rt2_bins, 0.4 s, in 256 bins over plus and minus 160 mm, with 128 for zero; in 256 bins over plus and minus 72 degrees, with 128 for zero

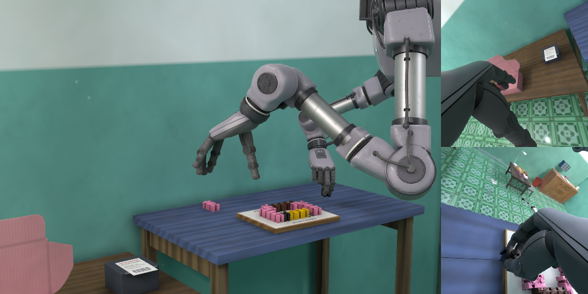R 202 -509 82, 0 0 -100, -32 95 0, 18, tips 14 29 124, 22 62 125, 5 63 125, -11 40 61, -27 38 56. L 393 286 310, 2 2 -100, -95 32 -1, 96, tips 15 12 123, 26 -105 124, 5 -106 125, -16 -106 122, -40 -102 103. Base. Camera 166 1664 611, 17 -97 -18, -98 -18 -1

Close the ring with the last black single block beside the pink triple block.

0 156 182 132 128 128 160 247 128 128 128 128 128 128 128 128 128 128 129 126 128 129 125 128 128 128 128 128 128 0 128 128 128 128 128 128 128 128 128 128 128 128 128 128 128 128 128 128
